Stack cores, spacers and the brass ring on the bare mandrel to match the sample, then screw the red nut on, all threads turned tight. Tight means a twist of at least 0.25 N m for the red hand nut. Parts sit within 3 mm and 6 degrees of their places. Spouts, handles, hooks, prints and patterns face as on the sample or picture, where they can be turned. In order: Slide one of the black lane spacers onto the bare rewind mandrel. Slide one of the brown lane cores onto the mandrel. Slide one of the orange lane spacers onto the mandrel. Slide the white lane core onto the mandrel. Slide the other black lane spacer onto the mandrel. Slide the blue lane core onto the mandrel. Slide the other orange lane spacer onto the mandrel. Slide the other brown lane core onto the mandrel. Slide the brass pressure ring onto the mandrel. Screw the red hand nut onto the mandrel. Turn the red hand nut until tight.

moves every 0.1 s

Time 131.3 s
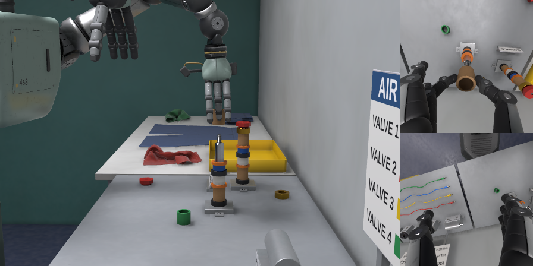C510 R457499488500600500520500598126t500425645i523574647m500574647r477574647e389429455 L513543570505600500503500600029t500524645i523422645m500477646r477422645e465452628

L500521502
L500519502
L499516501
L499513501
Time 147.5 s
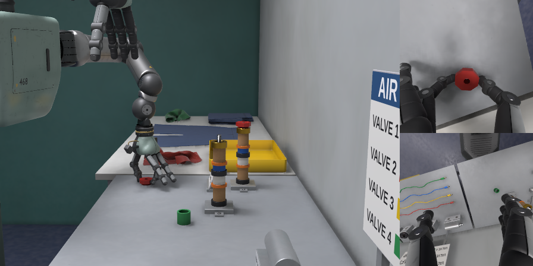C510 R457499488500600500520500598126t500425645i523574647m500574647r477574647e389429455 L455604631500600500419500559039t500530645i523401632m500473646r477403634e436499694

Lt500486496i500506505m500520494r500506505
Li500506505r500506504
Li500507505r500505503
Li500507504r500504503
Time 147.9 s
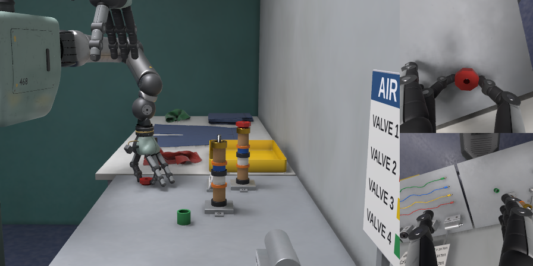C510 R457499488500600500520500598126t500425645i523574647m500574647r477574647e389429455 L455604631500600500419500559039t500530645i523409638m500473646r477410639e436499694

L499496500i500506504r500506504
L499492500i500507504
L499487500500499500500i500507504r500501501
L500482499500498500500i500505502r500500499
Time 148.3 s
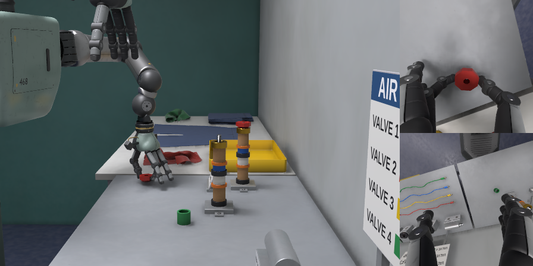C510 R457499488500600500520500598126t500425645i523574647m500574647r477574647e389429455 L455600632500600500419500558039t500530645i523417643m500473646r477414642e435499694

L509473495500496500500i500504502r500499499
L520468492500495500500i500503501
L530469487500494500500i500504502r500504502
L538472484500494500500e526483482
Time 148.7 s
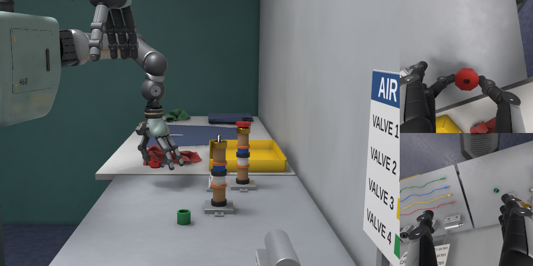C510 R457499488500600500520500598126t500425645i523574647m500574647r477574647e389429455 L465588627500600500414500552039t500530645i523421645m500473646r477415642e438494692

L540473481500494500500e529476477
L538471479500493500500r500504502e528471474
L534470475500493500500e527468471
L530470473500494500500e524470470
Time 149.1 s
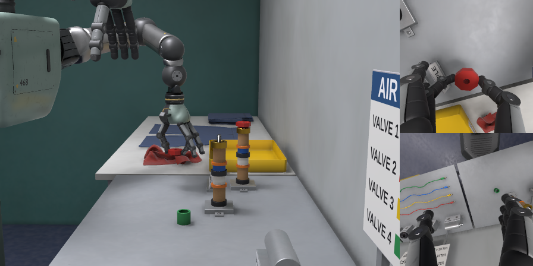C510 R457499488500600500520500598126t500425645i523574647m500574647r477574647e389429455 L482576618500600500410500543039t500530645i523422645m500473646r477420644e450483681

L526469469500494499500e522469467
L523468466500493499500e519469466
L522468465500494500500e518474465
L520469465500494500500e515474462
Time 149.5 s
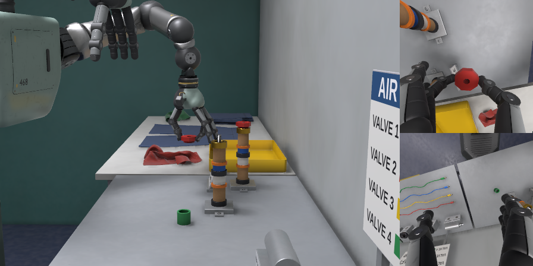C510 R457499488500600500520500598126t500425645i523574647m500574647r477574647e389429455 L493562603500600500406500534039t500530645i523423645m500473646r477420644e458470666

L520468465499494500500e511472462
L520468465499494500500e509476463
L520468465500494499500e509480461
L519469465500494499500e506478457
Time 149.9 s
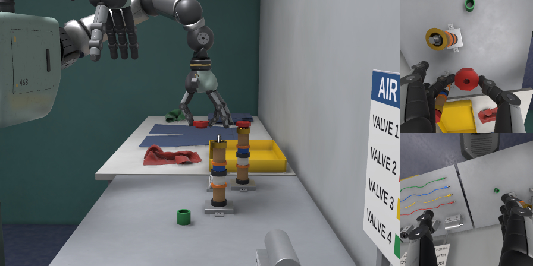C510 R457499488500600500520500598126t500425645i523574647m500574647r477574647e389429455 L501550590500600500403500526039t500530645i523423645m500473646r477420644e462459650

L520473464500494500500e505480455
L521478465500494500500e506488455
L518487468499495500500
L514495474499496500500
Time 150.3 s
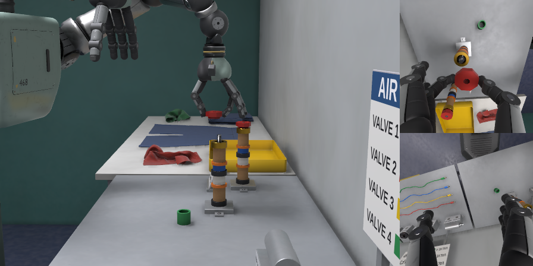C510 R457499488500600500520500598126t500425645i523574647m500574647r477574647e389429455 L511541573500600500401500517039t500530645i523423645m500473646r477420644e464453632

L510499483500497499500
L506499491500498499500
L502499497
hold
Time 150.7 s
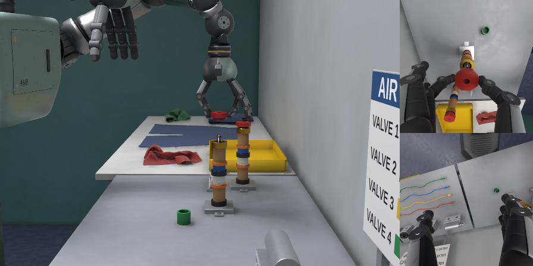C510 R457499488500600500520500598126t500425645i523574647m500574647r477574647e389429455 L514541569500600500401500514039t500530645i523423645m500473646r477420644e466454625

hold
hold
hold
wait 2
L498500502
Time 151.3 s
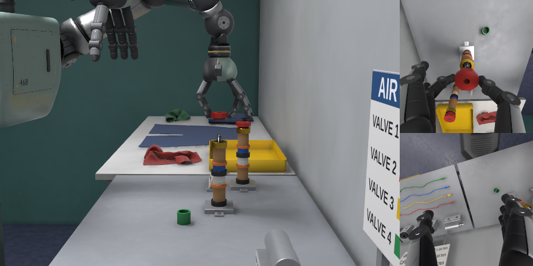C510 R457499488500600500520500598126t500425645i523574647m500574647r477574647e389429455 L514541569500600500401500514039t500530645i523423645m500473646r477420644e466454625

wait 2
L499499501
hold
L499500501
L499505501
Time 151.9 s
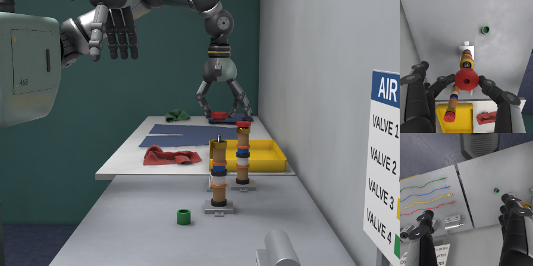C510 R457499488500600500520500598126t500425645i523574647m500574647r477574647e389429455 L514541570500600500401500514039t500530645i523423645m500473646r477420644e466454626

L498511501
L498517501
L499520501
L500517501
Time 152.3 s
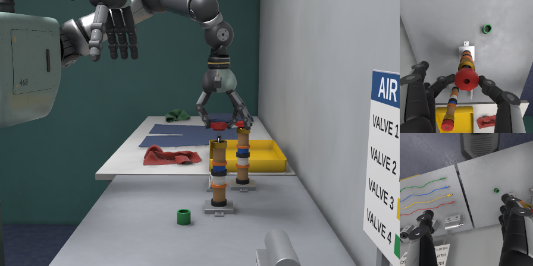C510 R457499488500600500520500598126t500425645i523574647m500574647r477574647e389429455 L513549570500600500401500515039t500530645i523423645m500473646r477420644e468458627

L499512501
L498509500
L499507500e502503496
L499506501e501501496
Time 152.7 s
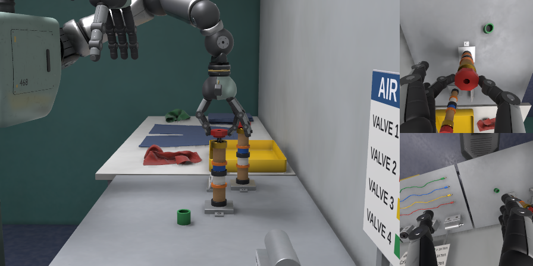C510 R457499488500600500520500598126t500425645i523574647m500574647r477574647e389429455 L514554570500600500401500514039t500530645i523423645m500473646r477420644e469460627

L499505501
L499503501
L499501501
hold
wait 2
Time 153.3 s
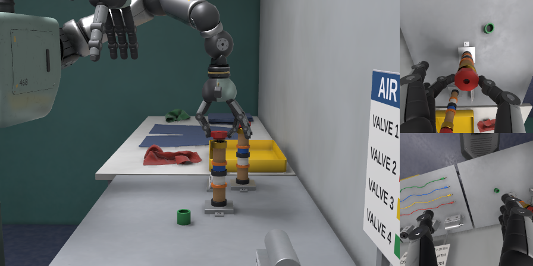C510 R457499488500600500520500598126t500425645i523574647m500574647r477574647e389429455 L513555570500600500401500514039t500529644i523423645m500473646r477420644e469460627

L499501501500511500500
L499501501500524500500
L499501501500537500500
L498501501501548500500e496491493
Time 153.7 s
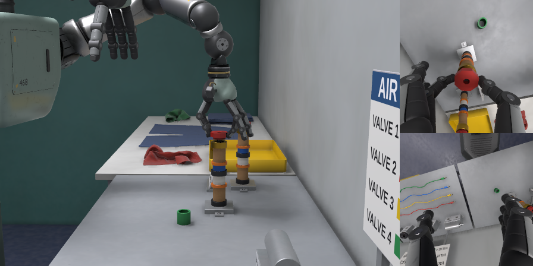C510 R457499488500600500520500598126t500425645i523574647m500574647r477574647e389429455 L513555570500600500411500545039t500529644i523423645m500473646r477420644e469459626

L498501502501553500500e498495495
L499501502500554500500
L499501502500554500500e501502500
L498501502501554500500
